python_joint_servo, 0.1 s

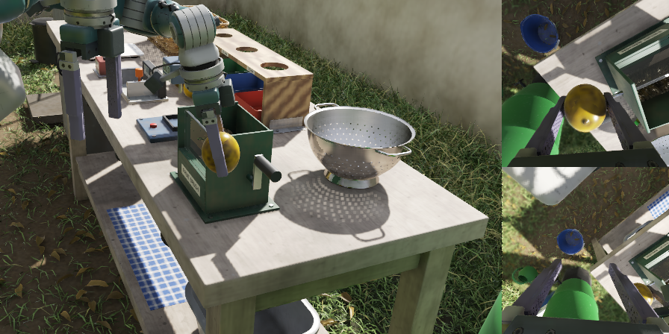R joints 95 -4 -78 83 94 -103 88, 290 56 267, 0 0 -100, 0 100 0, 80. L joints 69 44 -69 95 63 -94 67, 411 231 157, 19 12 -97, -37 93 4, 61. Torso joints 679. Camera 733 -570 568, -29 85 -44, 94 34 6
right.servo_j([1.659, -0.066, -1.353, 1.450, 1.635, -1.790, 1.533])
right.gripper.move(0.080)
left.servo_j([1.207, 0.770, -1.212, 1.656, 1.093, -1.646, 1.177])
left.gripper.move(0.061)
torso.move(0.679)

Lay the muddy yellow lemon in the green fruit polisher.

left.servo_j([1.245, 0.896, -1.162, 1.797, 1.069, -1.724, 1.303])
left.gripper.move(0.057)
